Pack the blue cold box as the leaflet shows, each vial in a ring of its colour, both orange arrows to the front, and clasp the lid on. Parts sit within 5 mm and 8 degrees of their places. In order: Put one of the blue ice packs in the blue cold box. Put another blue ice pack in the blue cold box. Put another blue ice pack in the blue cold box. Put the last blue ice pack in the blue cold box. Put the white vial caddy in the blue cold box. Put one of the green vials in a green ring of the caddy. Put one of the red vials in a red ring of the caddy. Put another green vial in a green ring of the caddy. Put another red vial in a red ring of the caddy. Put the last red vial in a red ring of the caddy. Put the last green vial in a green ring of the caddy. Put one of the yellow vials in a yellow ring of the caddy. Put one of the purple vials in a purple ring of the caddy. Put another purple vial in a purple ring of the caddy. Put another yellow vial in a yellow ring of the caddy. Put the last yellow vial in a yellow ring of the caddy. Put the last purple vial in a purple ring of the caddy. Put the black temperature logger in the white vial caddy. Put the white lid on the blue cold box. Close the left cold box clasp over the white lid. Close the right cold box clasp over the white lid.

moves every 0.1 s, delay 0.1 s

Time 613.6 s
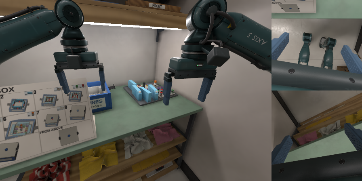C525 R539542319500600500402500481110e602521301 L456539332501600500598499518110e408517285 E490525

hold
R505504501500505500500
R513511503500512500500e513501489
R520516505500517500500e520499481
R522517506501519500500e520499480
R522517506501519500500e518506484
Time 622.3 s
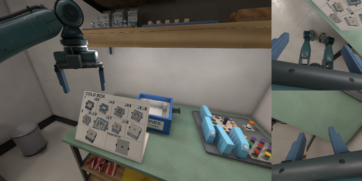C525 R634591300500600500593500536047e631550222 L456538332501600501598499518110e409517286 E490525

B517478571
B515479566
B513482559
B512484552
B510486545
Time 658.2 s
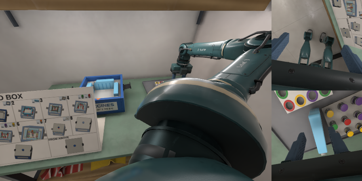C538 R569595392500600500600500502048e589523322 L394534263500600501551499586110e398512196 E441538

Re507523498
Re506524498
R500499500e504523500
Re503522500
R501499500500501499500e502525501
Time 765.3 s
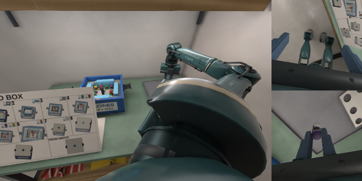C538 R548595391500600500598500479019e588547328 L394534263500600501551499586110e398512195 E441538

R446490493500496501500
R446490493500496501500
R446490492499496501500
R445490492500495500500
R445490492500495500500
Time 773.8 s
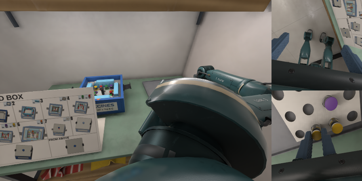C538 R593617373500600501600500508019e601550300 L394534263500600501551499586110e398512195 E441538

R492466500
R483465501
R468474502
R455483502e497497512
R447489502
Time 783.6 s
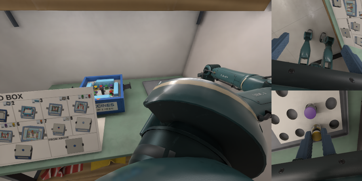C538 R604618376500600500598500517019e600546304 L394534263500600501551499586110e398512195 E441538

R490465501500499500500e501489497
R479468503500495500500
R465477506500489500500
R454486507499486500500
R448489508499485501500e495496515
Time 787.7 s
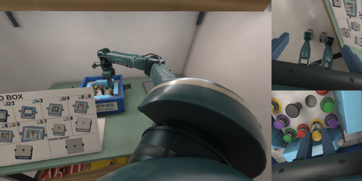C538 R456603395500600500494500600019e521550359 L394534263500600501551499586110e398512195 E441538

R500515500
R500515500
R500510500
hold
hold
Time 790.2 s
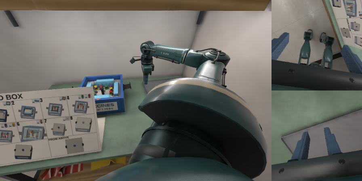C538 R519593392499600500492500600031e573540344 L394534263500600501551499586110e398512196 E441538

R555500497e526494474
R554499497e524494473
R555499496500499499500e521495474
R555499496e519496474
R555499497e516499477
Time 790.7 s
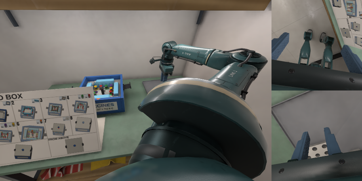C538 R547593390500600500491500600031e587537329 L394533263500600501551499586110e398512196 E441538

R555499497
R555500496
R555500496499499499500
R554500496e507500486
R553505497e506504488
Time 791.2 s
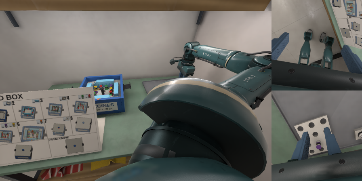C538 R576593388500600500490500599031e594536318 L394534263500600501551499586110e398512196 E441538

R552513497e505506490
R545524497e503508495
R537535497500499499500e502514497
R525542499
R514543500
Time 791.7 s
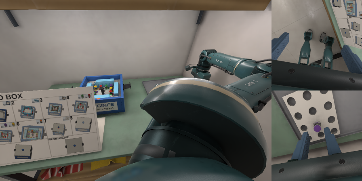C538 R599605387500600500489500599031e597540313 L394534263500600501551499586110e398512196 E441538

R506536500
R502526500
R500514500
hold
hold
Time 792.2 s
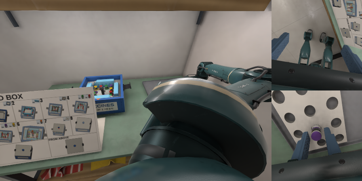C538 R602620387500600500489500599031e596545315 L394534263500600501551499586110e398512196 E441538

hold
R500500500500500500481
hold
hold
hold
R500498500
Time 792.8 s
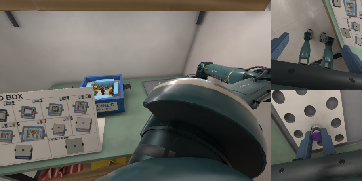C538 R602620387500600500489500599019e596545315 L394534263500600501551499586110e398512196 E441538

R500487500500500500492
R498475500e503492495
R492467500e502490494
R484466500
R470473501
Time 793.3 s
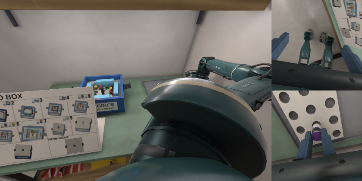C538 R600610387500600500489500599019e597542314 L394533263500600501551499586110e398512196 E441538

R456483502
R448489503e496496508
R446490503500500501500e495500511
R446490502
R445489502
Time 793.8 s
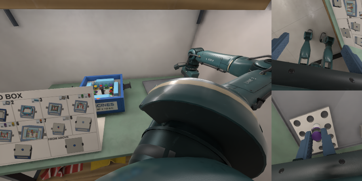C538 R579600388500600500489500599019e595538316 L394533263500600501551500586110e398512196 E441538

R446490502
R445490502e489501519
R445490501e487503521
R445490501e483503525
R446490501e482503524
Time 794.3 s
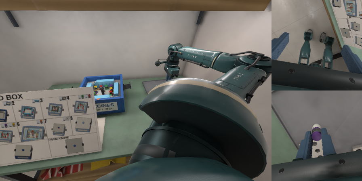C538 R550595388500600500489500599019e590538326 L394534263500600501551499586110e398512196 E441538

R446490502500500501500
R446490502
R445489501
R445489501
R446490501
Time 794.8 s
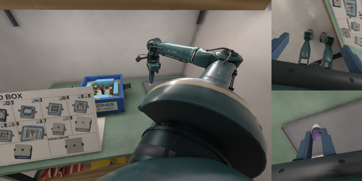C538 R519588389500600499489501599019e573539343 L394533263500600501551499586110e398512196 E441538

R446491501
R445493501
R445495501
R445497501e456504520
R445499501501500501500e455502517
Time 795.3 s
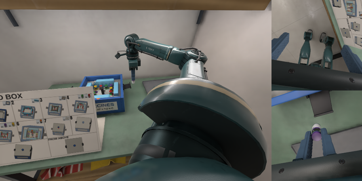C538 R493584389501600499489501599019e556543353 L394533263500600501551500586110e398512196 E441538

R444500501e453501513
R445501501
R445500501
R445501501
R445501501500500500500
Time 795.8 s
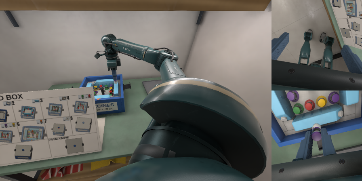C538 R464584390500600500489500599019e530544359 L394534263500600501551499586110e398512196 E441538

R445501501
R446501501
R451504501
R458508501
R472520501
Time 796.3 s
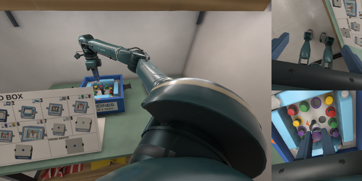C538 R436584390500600499489501599019e500543355 L394534263500600501551499586110e398512196 E441538

R485531500
R496534501
R499527501
R501515501
R501506500
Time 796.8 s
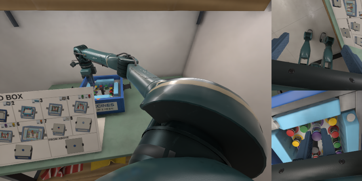C538 R428597390500600500489500599019e491548351 L394534263500600501551499586110e398512195 E441538

hold
R500500500
R500501500
R499506501
R499513502
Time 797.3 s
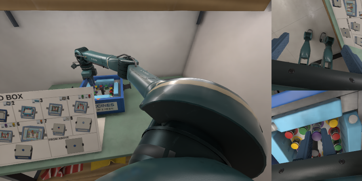C538 R428599391500600500489500599019e492549351 L394534263500600501551499586110e398512196 E441538

R500516502
R500515501
R500515500
R500515500
R500510500
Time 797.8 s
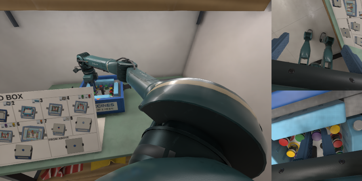C538 R428607391500600500489500599019e490552350 L394534263500600501551499586110e398512196 E441538

hold
hold
R500500500500500500514
R500500500500500500504
hold
hold
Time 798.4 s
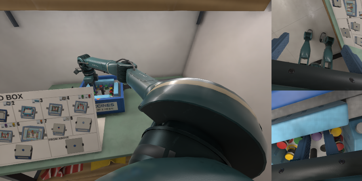C538 R428609391500600500489500599030e490553350 L394534263500600501551499586110e398512196 E441538

hold
hold
R500493500
R500479500
R503468501
R508465502500502500500
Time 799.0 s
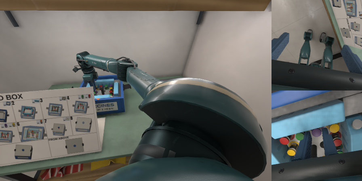C538 R428603391500600500489500599023e491551350 L394534263500600501551499586110e398512196 E441538

R519471505500506501515
R534483509500512503500
R546493511500516504500
R552498512500518504500
R554499513500519503500
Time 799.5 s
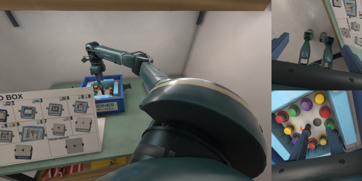C538 R446593395495600501511499599038e513548358 L394534263500600501551499586110e398512196 E441538

R555500513500519503500
R555500513500518504500
R555499513501518504500
R555499513502518503500
R555500513502518503500
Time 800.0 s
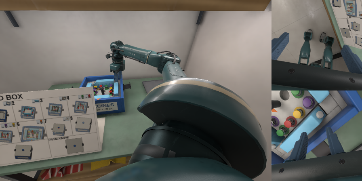C538 R472593402490599505540500592038e537547359 L394534263500600501551499586110e398512196 E441538

R555500514501519503500
R556500514502519503500
R556502513502518503500
R556504513503518502500
R555506513503518502500
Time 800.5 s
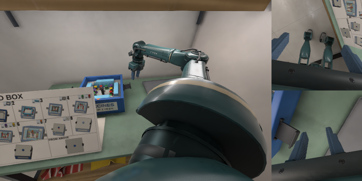C538 R502594409487598512568500573038e560543352 L394534263500600501551499586110e398512196 E441538

R555507513503518502500e529493482
R555507513503518502500
R556507514503518502500
R557508514503518501500
R556508513504519501500
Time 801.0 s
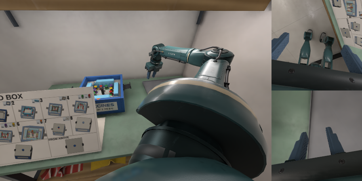C538 R533598417489597522590500543038e576537341 L394534263500600501551499586110e398512196 E441538

R556508513504519501500
R556507513504518501500
R556507513504518501500e509500490
R556508513504518500500e506503494
R556508513504518500500
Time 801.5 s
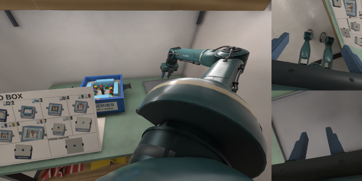C538 R560602423495595530599501514038e581535336 L394534263500600501551499586110e398512196 E441538

R557507512504518500500
R557507512504518499500
R555507512504518499500
R548506511504516499500
R538505508503513499500
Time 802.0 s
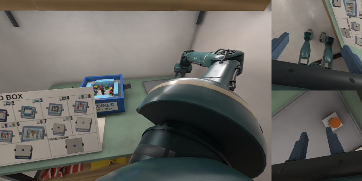C538 R589606430506593536598501481038e580538337 L394534263500600501551499586110e398512196 E441538

R524503505502508499500
R511501502
R502500501
hold
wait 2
R501507499
